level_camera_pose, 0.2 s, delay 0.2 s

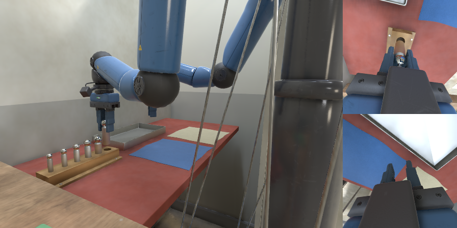R -86 150 886, 0 100 0, -29 0 96, 29. L -229 167 675, 0 100 0, 87 0 -49, 28. Base. Camera 1082, 0 17 99, 100 -1 0
R478538472500600500471500596029 L443542419500600500587500451028 B500500500

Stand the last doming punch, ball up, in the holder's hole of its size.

R479537471500600500471500596029 L443543419500600500587500451019
